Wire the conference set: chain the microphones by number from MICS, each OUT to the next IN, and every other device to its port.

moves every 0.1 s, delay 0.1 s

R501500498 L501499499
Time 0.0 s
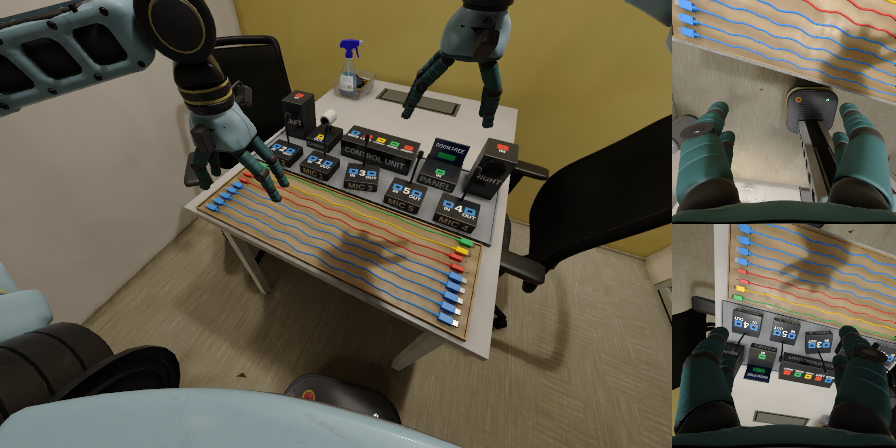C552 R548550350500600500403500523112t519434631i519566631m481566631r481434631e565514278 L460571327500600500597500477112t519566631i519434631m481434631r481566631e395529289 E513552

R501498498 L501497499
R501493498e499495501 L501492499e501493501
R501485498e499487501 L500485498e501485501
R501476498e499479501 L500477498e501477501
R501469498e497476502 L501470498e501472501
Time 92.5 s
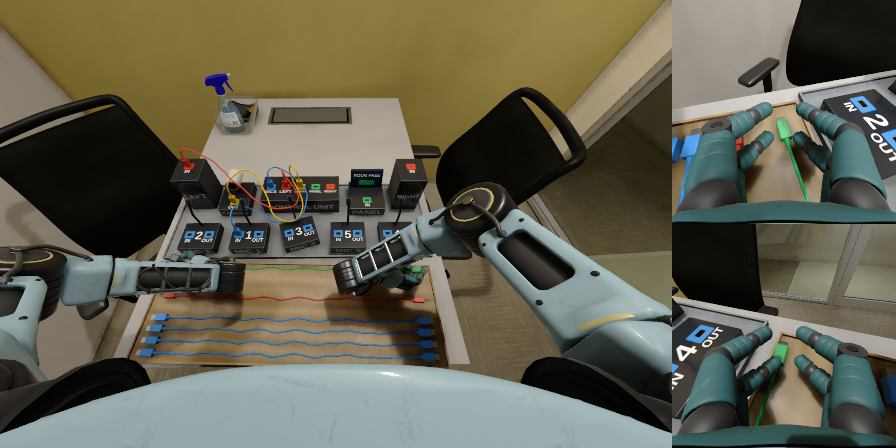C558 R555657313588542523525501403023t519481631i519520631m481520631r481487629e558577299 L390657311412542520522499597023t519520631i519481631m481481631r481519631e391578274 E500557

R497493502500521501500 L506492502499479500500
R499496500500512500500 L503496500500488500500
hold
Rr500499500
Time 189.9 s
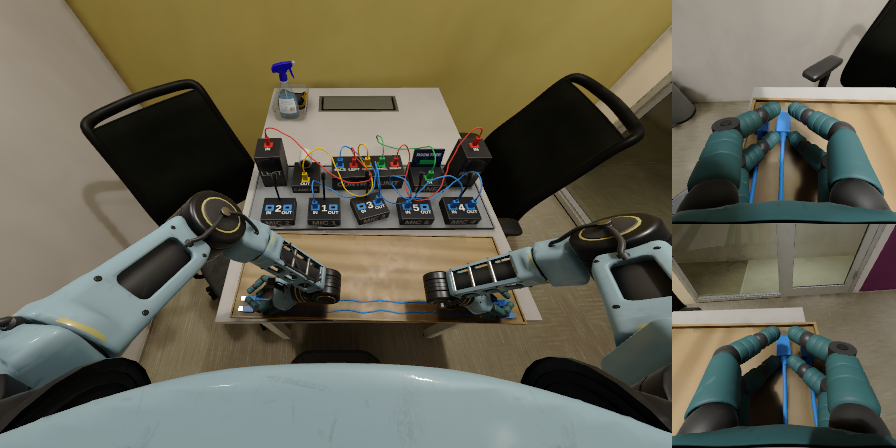C558 R611664291591542497497500400004t519490630i519510630m481510630r481489630e601575284 L445664294409542501501500600004t519511630i519490630m481489630r481511630e448580297 E500557

Rt500504499i500495498m500491496r500509497 Lt500497499i500505497m500507497r500492497
Rt500504499i500494497m500489496r500510496 Lt500496499i500506498m500509497r500491497
Rt500505498i500493497m500488495r500511495 Lt500495498i500507497m500510496r500490496
Rt500497502i500505502m500501501r500499501 Lt500495498i500508496m500511495r500489495
Rm500502501 Lt500503502i500494502m500499501r500502501
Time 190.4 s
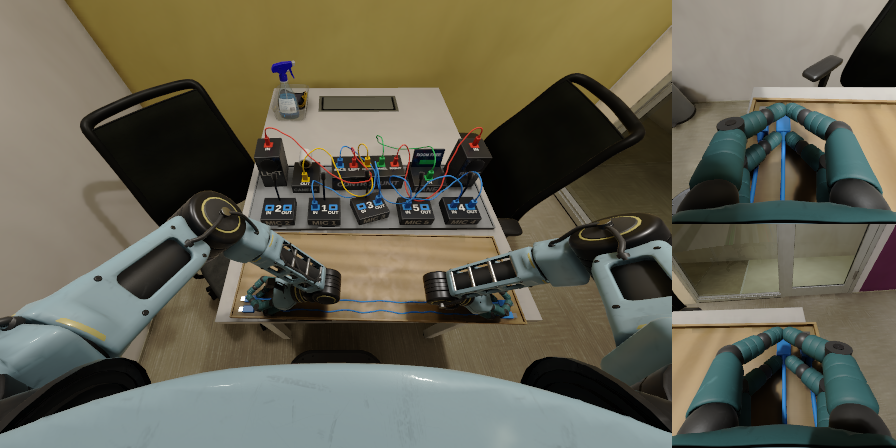C558 R611664291591542497497500400000t519493629i519506629m481509630r481491630e601575284 L445664294409542501501500600000t519508629i519495629m481490630r481509630e448580297 E500557

Ri500504502m500502501r500499501 Lm500499502
Li500495502r500502502
hold
Rr500500501 Lt500504500i500496500m500502500r500498500
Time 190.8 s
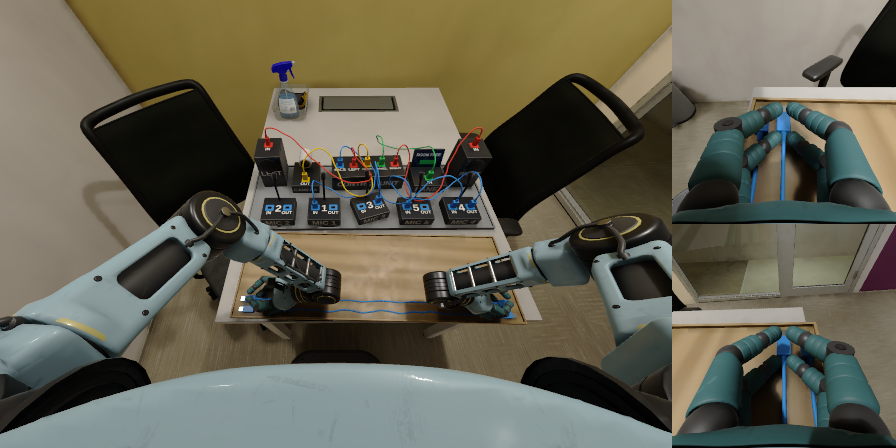C558 R611664291591542497497500400004t519490631i519510631m481510631r481489631e601575284 L445664294409542501501500600004t519510631i519490631m481490631r481511631e448580297 E500557

Lt500511500i500489501m500516491r500483491
L498500499
Li500492500r500485492
Lr500487493
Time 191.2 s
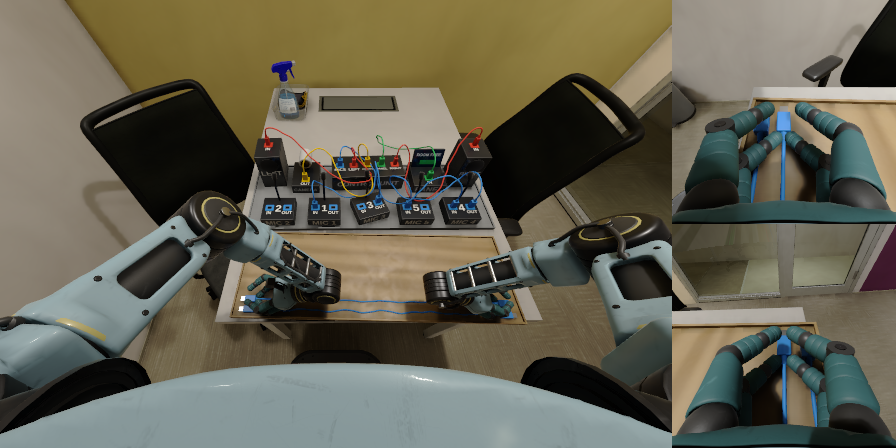C558 R611664291591542497497500400004t519490631i519510631m481511631r481490632e601575284 L445664294409542501501500600023t519520631i519481632m481491630r481508630e448580297 E500557

Lm500514493
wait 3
Rr500500499
hold
hold
Rt500489500i500511500m500487493r500512493
Rm500484490r500517490
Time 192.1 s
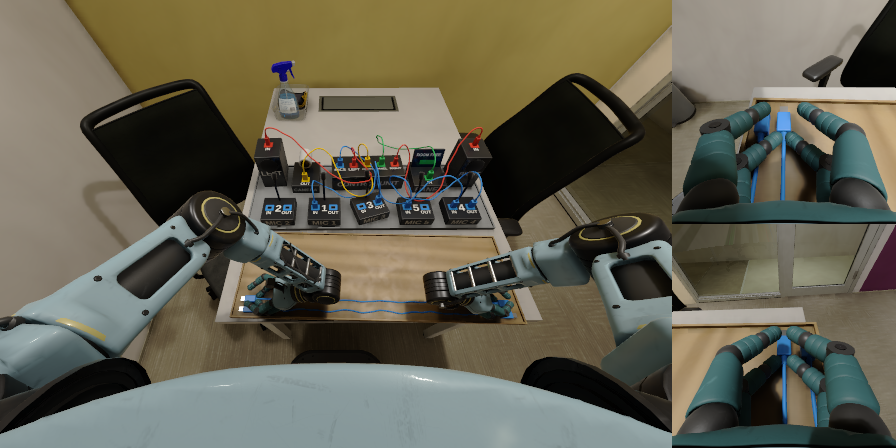C558 R611664291591542497497500400004t519490631i519510631m481511631r481489631e601575284 L445664294409542501501500600026t519521631i519479631m481491630r481509630e448580297 E500557

Rm500485492
Rr500514493
Rm500486493
hold
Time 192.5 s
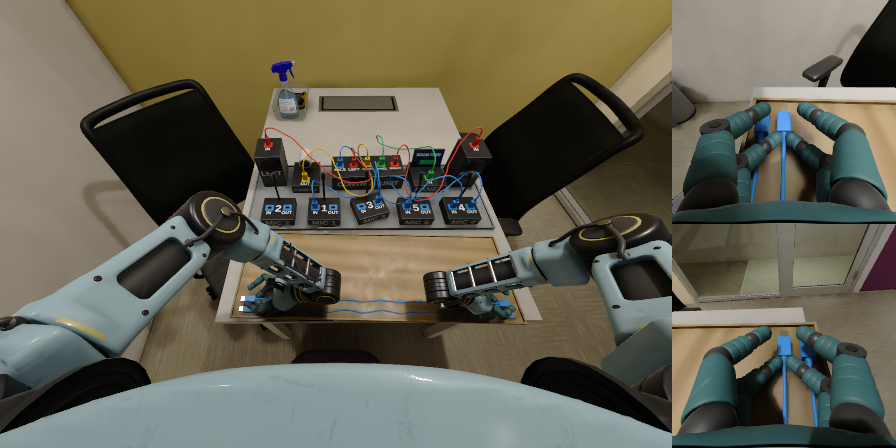C558 R611664291591542497497500400025t519479631i519521631m481509629r481491629e601575284 L445664294409542501501500600026t519521631i519479631m481491630r481509630e448580297 E500557

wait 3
R499493500500502501500 L499495500500499498500
R497485500501503503500 L499489500500497497500e494486507
R494472501501506506500 L499479501501493494500
R491461502501510509500 L500470501501490491500
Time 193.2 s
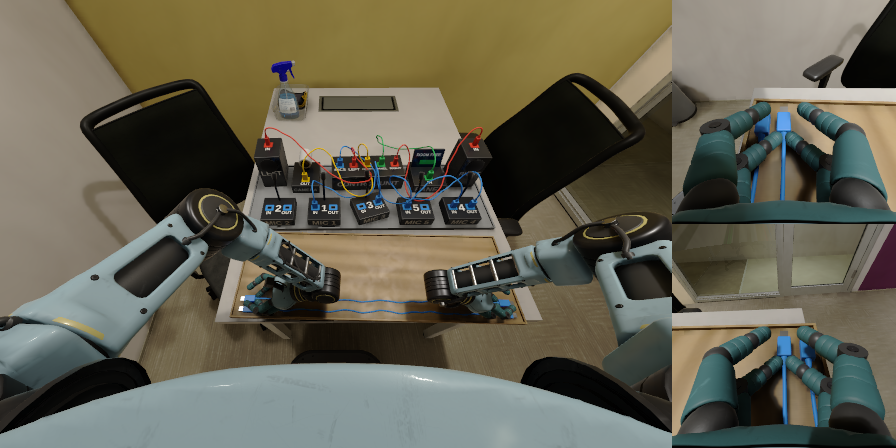C558 R611662291590543496495500400026t519479631i519521631m481509629r481491629e602574283 L445662294410543500500500600026t519521631i519479631m481491630r481509630e447578298 E500557

R486449505502514513500 L501460502502486486500
R480441508503517516500e527458482 L502452504502483483500
R473439513504518518500 L502447507504480480500
R467440517505520519500 L502445510505478479500
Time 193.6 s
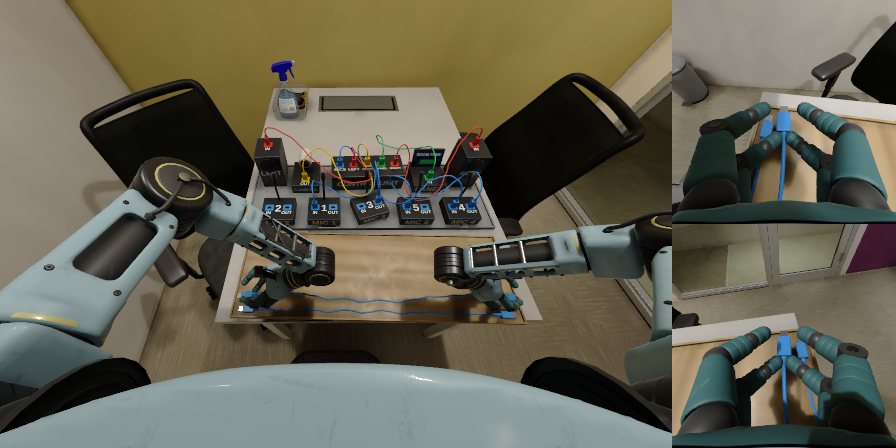C558 R607648292582555485482501402026t519479631i519521631m481509629r481491629e611562279 L445651295417555489486499599026t519521631i519479631m481491630r481509630e437566302 E500557

R461445521506520519500 L501445514507477479500
R457450525507520519500 L501446517508477479500e444456484
R453456528508520518500 L500448522509477479500e447460479
R450462531509521518500 L499451525510477480500
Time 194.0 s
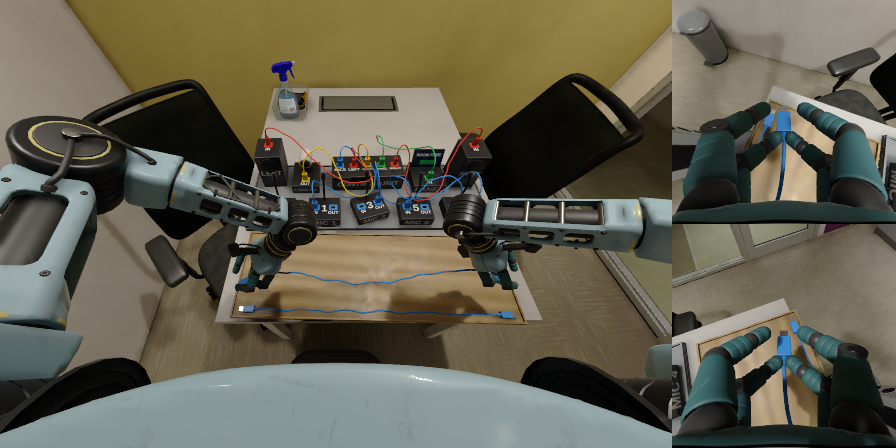C558 R595630299563573474461501408026t519479631i519521631m481509629r481491629e615553275 L447634299438574475462499592026t519521631i519479631m481491630r481509630e418550301 E500557

R447468534511521517500 L497455530512477481500
R445474536512521517500 L496459534513477482500
R444479537513521517500 L495464538515477483500
R443484538513520516500 L494469541516477483500
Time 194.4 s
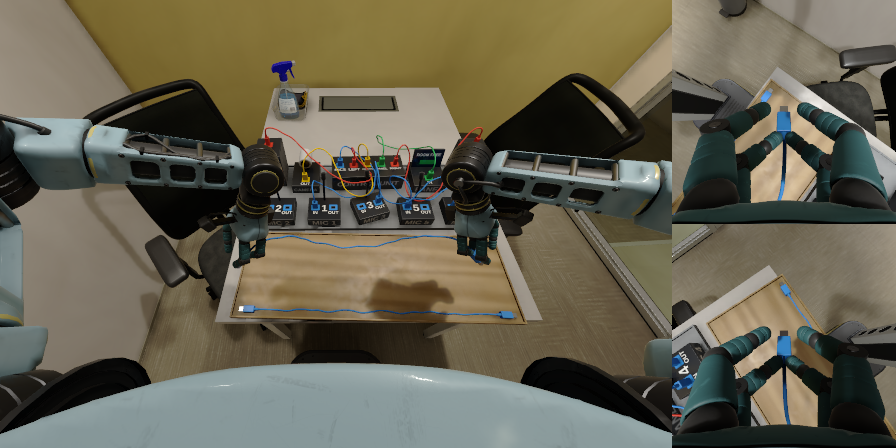C558 R578619309541586471440502420026t519479631i519521631m481509629r481491629e612549279 L447619308463589473439499579026t519521631i519479631m481491630r481509630e403541292 E500557

R442488538514520515500e480496521 L494474544517477484500
R442491539515520515500e477497522 L493479546518477486500
R441494539516520514500 L493483548519477487500e487497487
R442497539517520513500 L492487550520477488500
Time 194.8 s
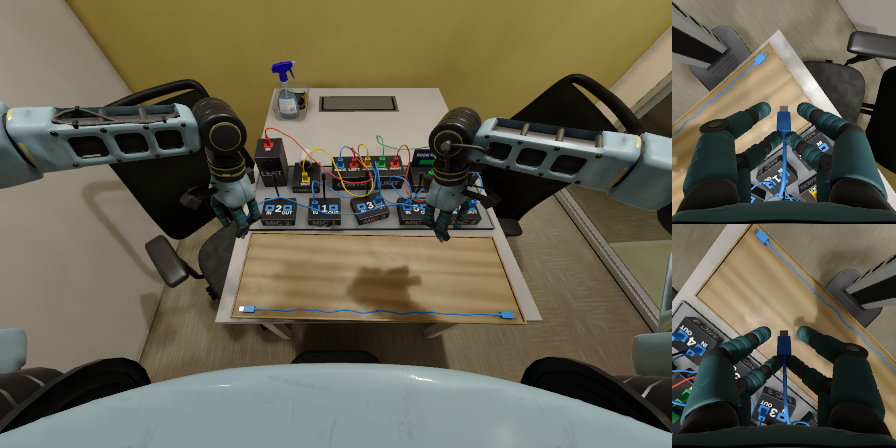C558 R560615322520595478424501435026t519479631i519521631m481509629r481491629e606548286 L446611322487598484420499560026t519521631i519479631m481491630r481509630e395539285 E500557

R441499538518520512500 L493491551521478489500
R441500538518520511500 L493496551522478491500
R439501537518520510500 L495501551522478493500
R439502536519519509500 L496507550522477494500
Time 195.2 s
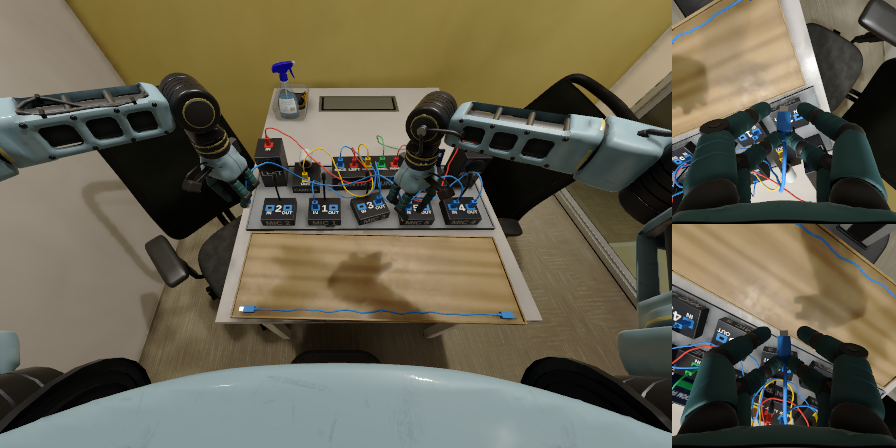C558 R541615335505600493411501454026t519479631i519521631m481509629r481491629e598548292 L444607340501600504407499538026t519521631i519479631m481491630r481509630e392539282 E500557

R439504535519519508500 L498516546522478495500e505506506
R439505535520519507500 L500525539521480496500
R440509535520519506500 L502535530518484497500
R442513533520519505500 L503544521514488498500
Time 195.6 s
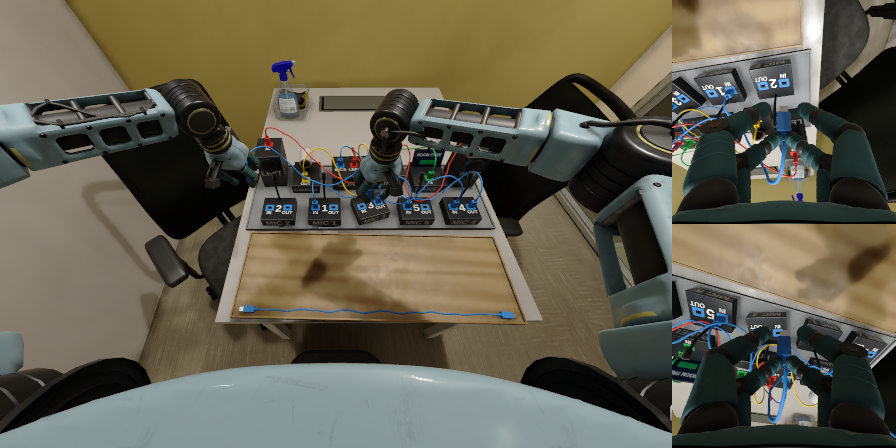C558 R521615348497599514403501474026t519479631i519521631m481509629r481491629e586550299 L443611356503596528401499513026t519521631i519479631m481491630r481509630e393541283 E500557

R448523529519517503500 L503551512510491499500
R456533524517515503500 L502555504
R467543516513512502500 L502552499504497500500
R478550509510508502500 L502547497e511518509
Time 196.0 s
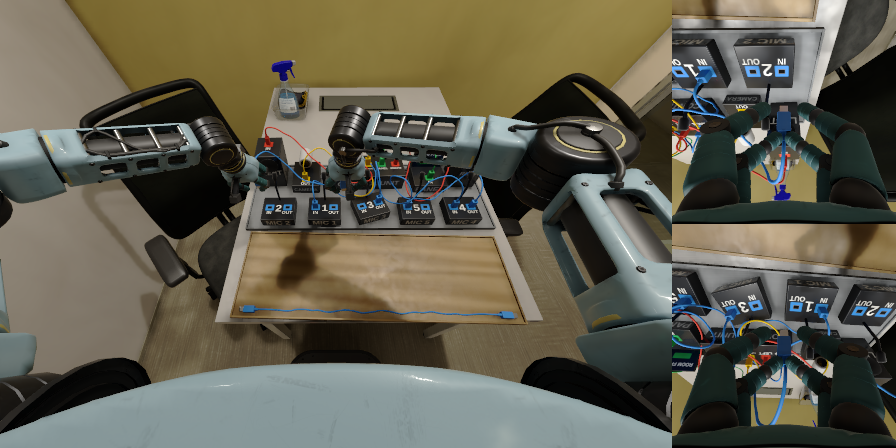C558 R504622359499594533400501494026t519479631i519521631m481509629r481491629e570554303 L443626363500592540400500501026t519521631i519479631m481491630r481509630e396547287 E500557

R488549503507505501500 L502537496e510515508
R495543499 L502528496
R498532498 L502518498
R500520499 L502510499
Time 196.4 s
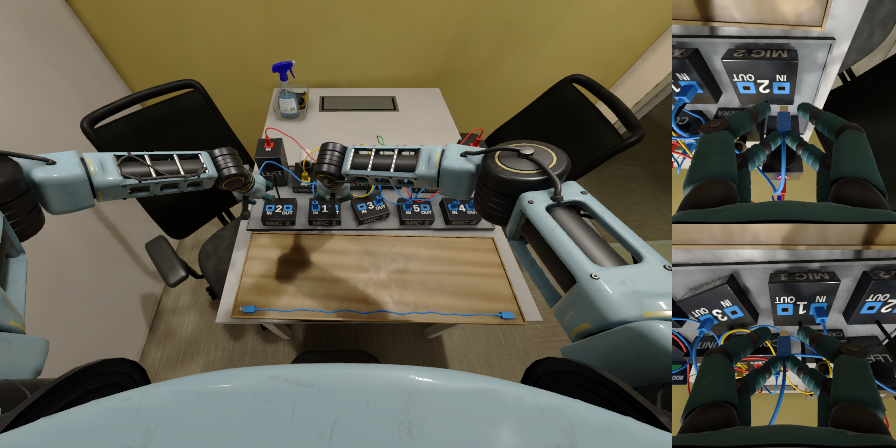C558 R499637362501591541400500502026t519479631i519521631m481509629r481491629e562562303 L444640362500591542400500500026t519521631i519479631m481491630r481509630e399553289 E500557

R500511501 L502504500
L501501501
R501503500
hold
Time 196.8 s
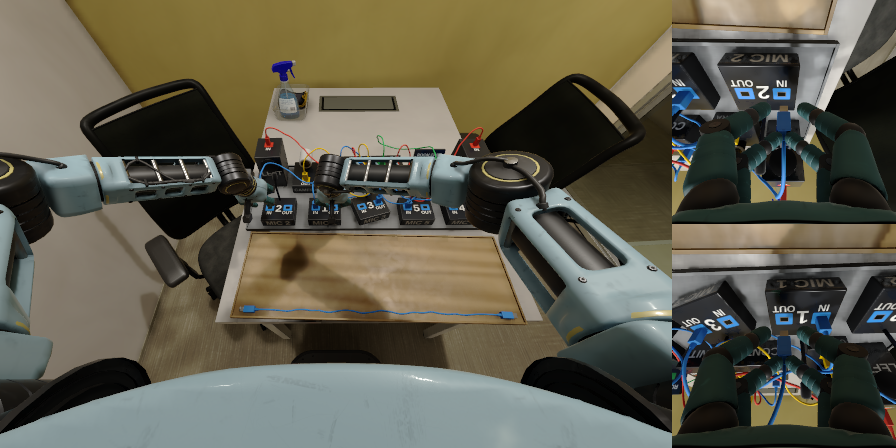C558 R498643362501591542400500502026t519479631i519521631m481509629r481491629e560565302 L444643362500591542400500500026t519521631i519479631m481491630r481509630e399554290 E500557

L501500499
hold
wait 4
R502499499
R503499499 L502499499
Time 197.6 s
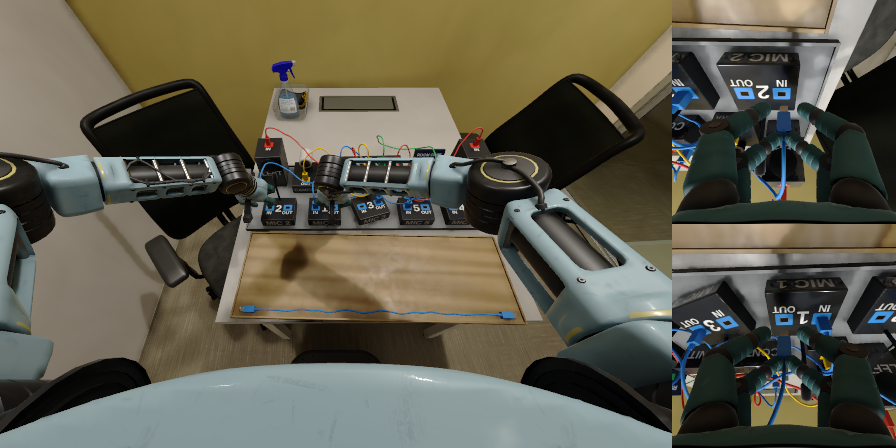C558 R498643362501591542400500502026t519479631i519521631m481509629r481491629e560566302 L444643363500591542400500500026t519521631i519479631m481491630r481509630e400554290 E500557

hold
hold
hold
hold
R501505497501499501500 L503505494504500501500
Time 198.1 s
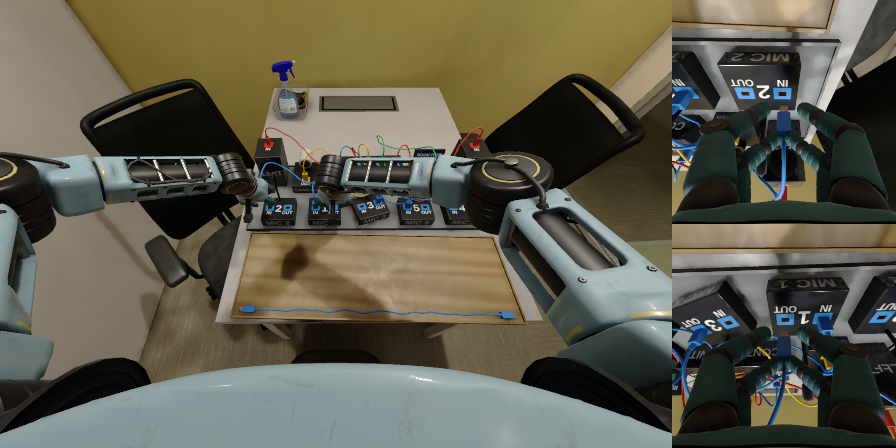C558 R499643362501591542400500502026t519479631i519521631m481509629r481491629e560565302 L444643363500591542400500500026t519521631i519479631m481491630r481509630e400554290 E500557

R501510495503498501500 L504511490507500501500
R501513495503498501500 L505514490507500501500
R500512496 L503513494
R500510498 L502510498
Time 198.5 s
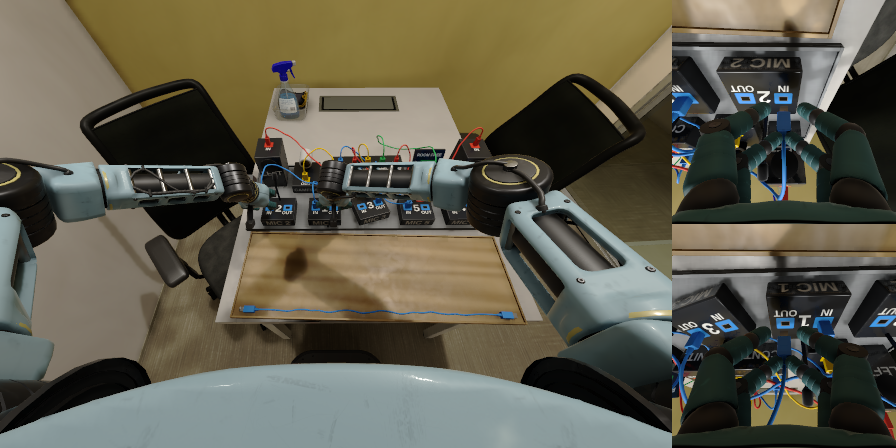C558 R499646362499590544400499500026t519479631i519521631m481509629r481491629e561567302 L445646361499588547400499500026t519521631i519479631m481491630r481509630e399556289 E500557

R500508500 L501508501
R501506502 L501506503
R501505504 L501505503
R501505504 L501504504
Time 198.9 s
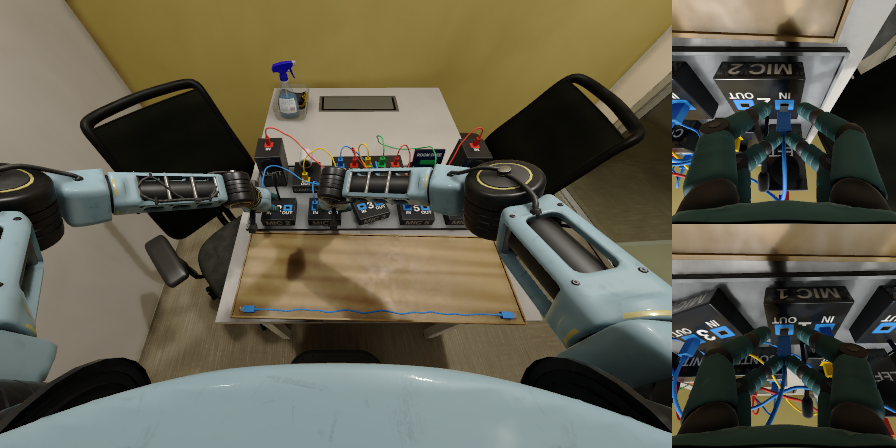C558 R499649362499590545400499500026t519479631i519521631m481509629r481491629e560569301 L445649361499588548400499500026t519521631i519479631m481491630r481509630e400558290 E500557

R501505504 L501504504
R501504501 L501504502
R501504499e496500500 L501504499
R501504498 L501503498
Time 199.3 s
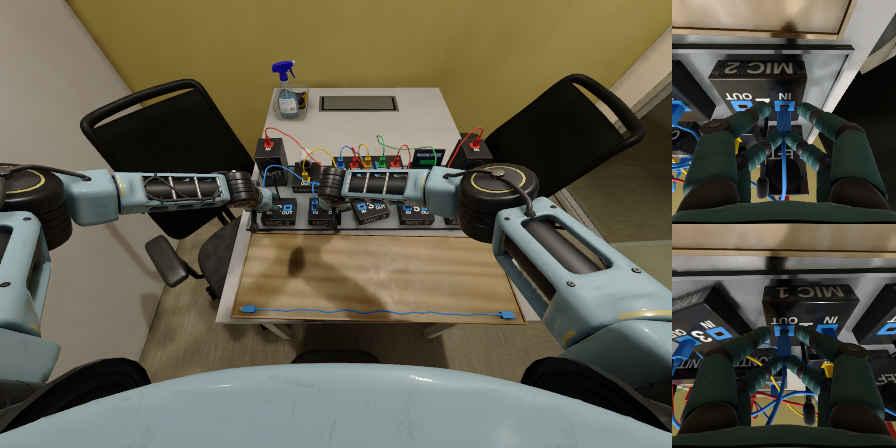C558 R499650363499589545400499500026t519479631i519521631m481509629r481491629e559570301 L445651363499588548400499500026t519521631i519479631m481491630r481509630e401559291 E500557

L501503498
hold
L501502499
hold
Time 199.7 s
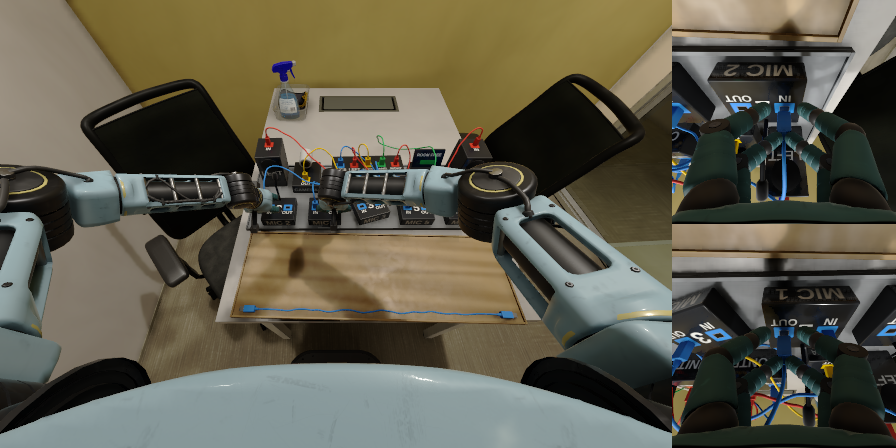C558 R498651363499589545400499500026t519479631i519521631m481509629r481491629e558569302 L445651363499587548400499500026t519521631i519479631m481491630r481509630e401560291 E500557

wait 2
R501505499 L501504499
R501508499 L501507499
R502511499 L501510499
R502511499 L501511499
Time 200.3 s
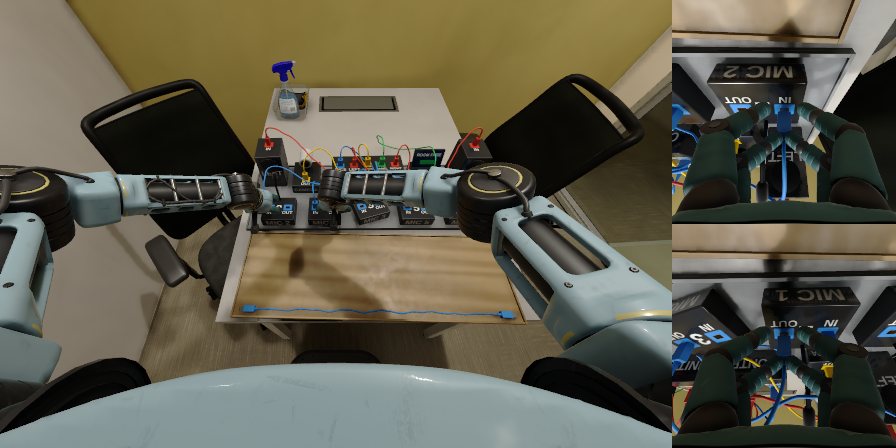C558 R498652363499589545400499500026t519479631i519521631m481509629r481491629e558570302 L445652363499587549400499500026t519521631i519479631m481491630r481509630e402560291 E500557

R502513499 L501513499
R501515500 L501515500
R501517501 L501517500
R501517500 L501518500
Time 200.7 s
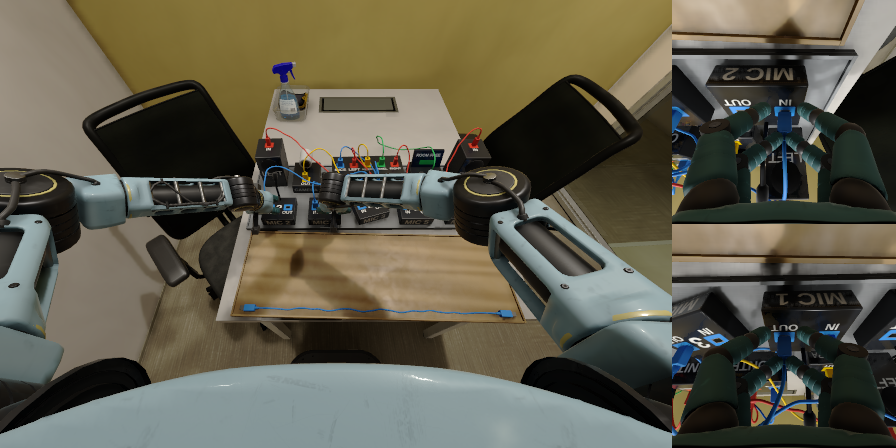C557 R498654365499589546400499500026t519479631i519521631m481509629r481491629e557571303 L445653364499587550400499499026t519521631i519479631m481492629r481509629e402562293 E500557

R502517500 L501516499
R502516500 L501515499
R502512500 L500511499
R502507500 L500506499
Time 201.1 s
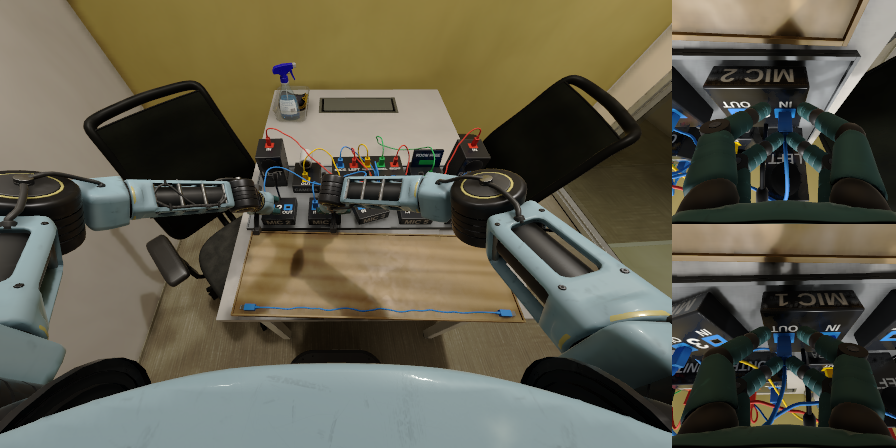C557 R498654366499588548400499500026t519479631i519521631m481509628r481491628e556572303 L445654365498586551400499499026t519521631i519479631m481493629r481510629e403563294 E500557

R501502500 L500501499e500495501
R502498500 L501497499e499494500
R502497500 L501496499e500494501
Le500496501
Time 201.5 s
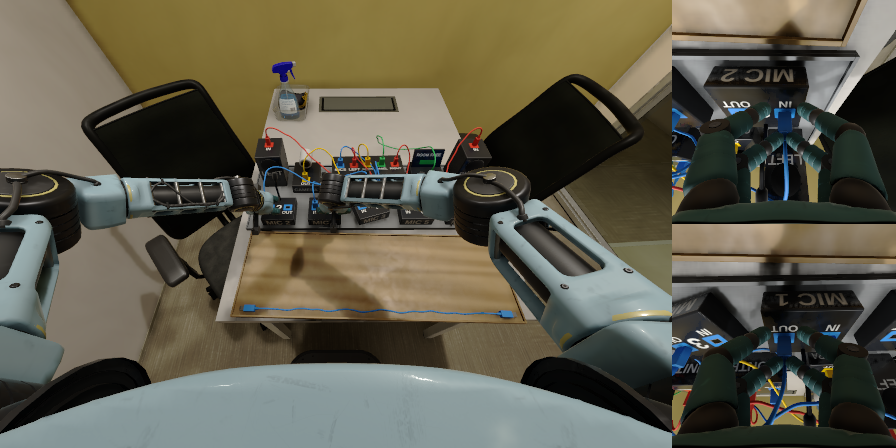C558 R498654364499589546400499500026t519479631i519521631m481509629r481492628e557571302 L445654363499587549400499499026t519521631i519479631m481492629r481510629e402561292 E500557

hold
hold
hold
hold
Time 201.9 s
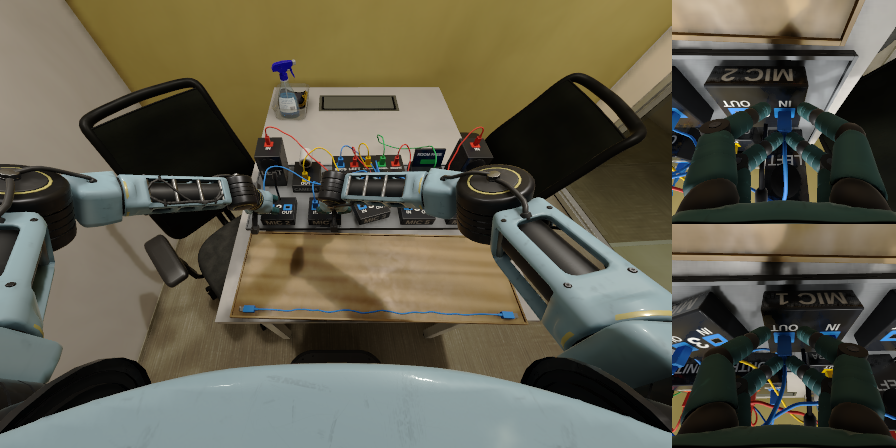C558 R499653363499590545400499500026t519479631i519521631m481510629r481492629e558570301 L445653362499588548400499500026t519521631i519479631m481492629r481510630e402560291 E500557

R501492499t500501500i500498500m500512502r500486502 L501493498t500498500i500502500m500486502r500512501
R502484498499499500500m500514502r500484502 L501487498m500484502r500514501
R502470498498497500500i500499500m500515502r500483503 L501478498500501500500t500499500m500482502r500515501
R504460497495494500500m500506501r500494501 L500470499498502500500m500494501r500505501
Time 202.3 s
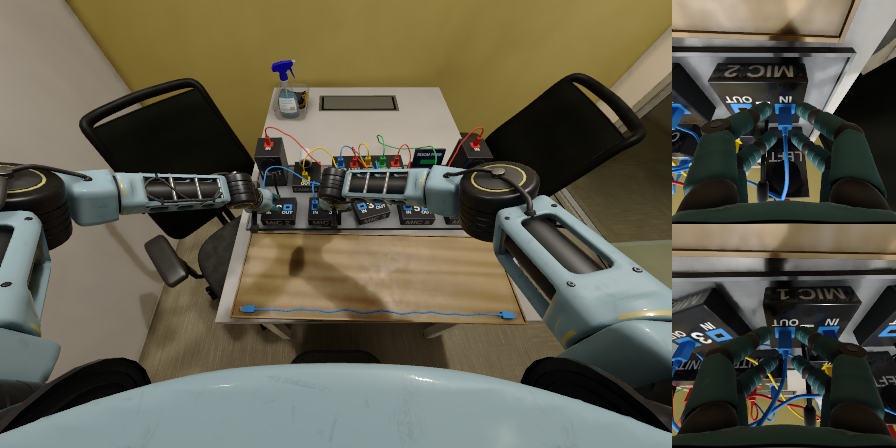C558 R499650363499590544400499499023t519480631i519520631m481519631r481481631e559569301 L445650362499588548400499500023t519520631i519480631m481481631r481519631e402559291 E500557

R509451495491491499500m500499500r500501500 L500459499495505500500m500501500r500499500
R516447490488488499500e526469504 L499450499492507501500
R527452482484485498500 L498445496488511501500
R538461475482483497500 L498444492485515502500e496470496
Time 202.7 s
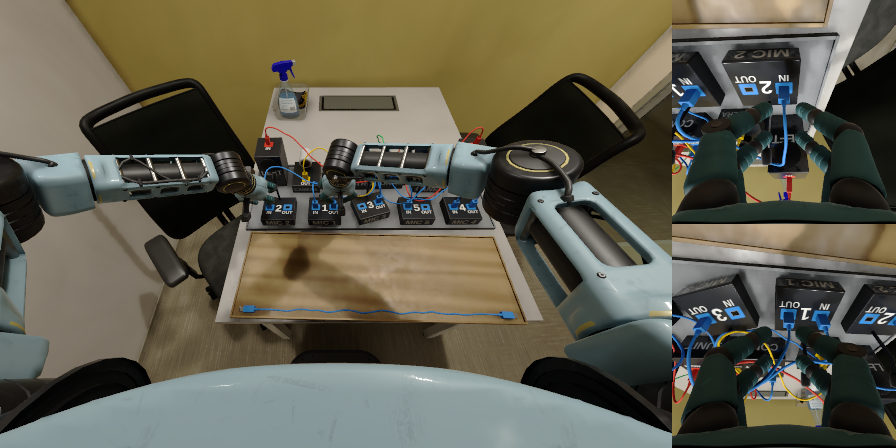C558 R502635361496594535401499489023t519480631i519520631m481521631r481479631e566561303 L445637362501590543400499505023t519520631i519480631m481479631r481521631e398553289 E500557

R548474468481481496500r500501500 L499450485481519503500m500501500
R554484463481481495500 L500457477479521504500
R558491460480480494500 L500467467477522506500
R560494459481480493500 L500476458477523507500
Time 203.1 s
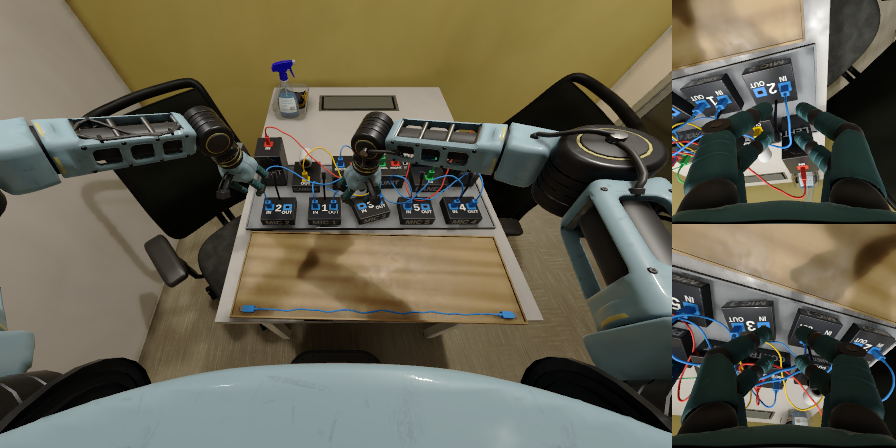C558 R517626351495599515405500469023t519480631i519520631m481520631r481480631e580554301 L444621357504597524403498526023t519520631i519480631m481480631r481520631e396543287 E500557

R560496458481480492500 L500486451477523509500
R560497458481481490500 L500493447478523510500
R560498458481480489500 L501498446479523512500e507492505
R560498458482480488500 L501501446479523513500
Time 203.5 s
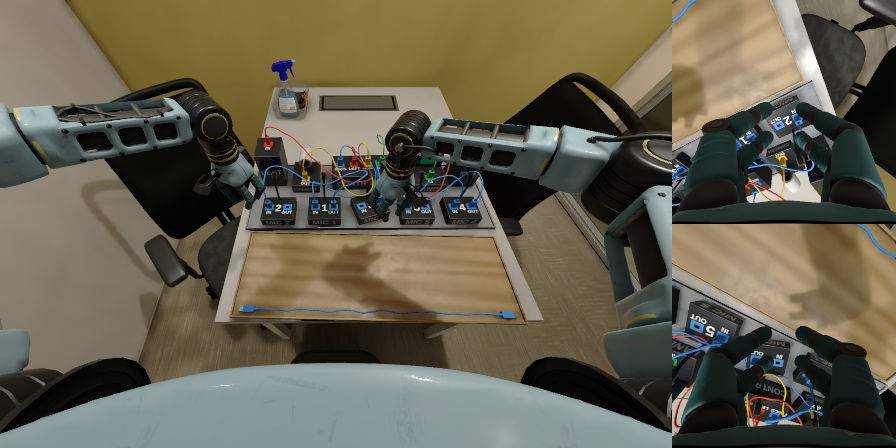C558 R536624337503600494414500449023t519480631i519520631m481520631r481480631e593552295 L443617341497600499413498550023t519520631i519480631m481480631r481520631e396541286 E500557

R560498458483480487500 L502504445480522515500
R560498458483480486500 L502507445481522516500
R559498458484480485500 L503510446482522517500
R559498458485480484500 L503513447483523518500e523501517
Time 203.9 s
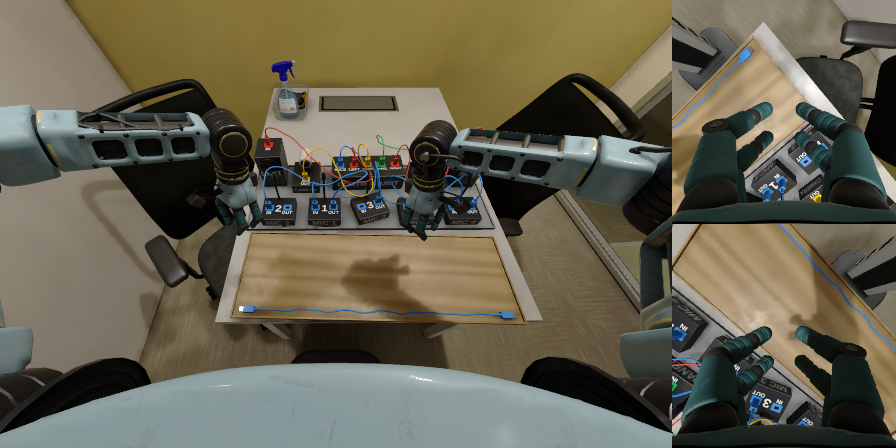C558 R556624324520596479428500431023t519480631i519520631m481520631r481480631e601551289 L444619323479596481429498570023t519520631i519480631m481480631r481520631e398539288 E500557

R559500457486480483500 L504517448484523519500
R559502456487480482500e519497482 L504520449486522520500
R558505456488480481500e518498481 L505525451487522521500
R557509456488479481500e517500481 L505530454489522521500
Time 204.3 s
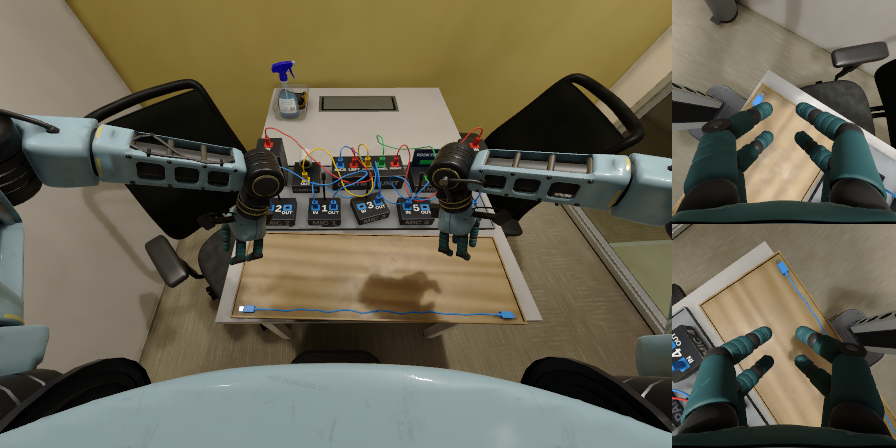C558 R576624310542586473445501417023t519480631i519520631m481520631r481480631e609550283 L444624307453585474450498586023t519520631i519481631m481480631r481520631e406540294 E500557

R556514457489479480500 L505535459490522522500
R554520457491479479500 L505540463492522522500
R550528459492479479500 L506543469493522522500
R545536462494479479500 L507545475495521521500
